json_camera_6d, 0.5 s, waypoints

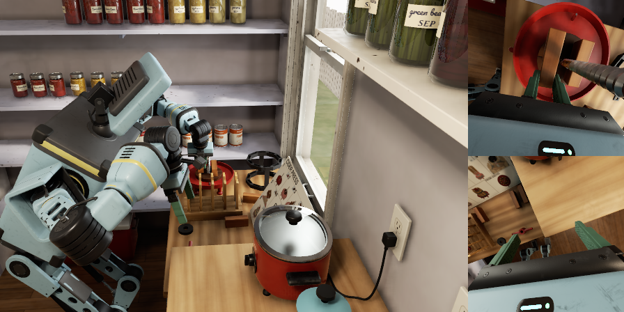R -132 139 1112, 25 87 42, -7 45 -89, 110. L -152 43 1831, -4 75 66, 100 -2 9, 25. Base. Camera 1004, 1 -89 -46
{"right": {"position": [-0.132, 0.139, 1.112], "rotation": [0.966, -0.187, -0.177, -0.075, 0.454, -0.888], "gripper": 0.110}, "left": {"position": [-0.152, 0.043, 1.831], "rotation": [-0.082, -0.662, 0.745, 0.996, -0.022, 0.089], "gripper": 0.025}, "base": [0.000, 0.000, 0.000]}

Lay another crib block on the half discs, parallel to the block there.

{"right": {"position": [-0.132, 0.139, 1.112], "rotation": [0.966, -0.187, -0.177, -0.075, 0.454, -0.888], "gripper": 0.110}, "left": {"position": [-0.142, 0.060, 1.841], "rotation": [-0.083, -0.680, 0.728, 0.996, -0.030, 0.085], "gripper": 0.016}, "base": [0.000, 0.000, 0.000]}
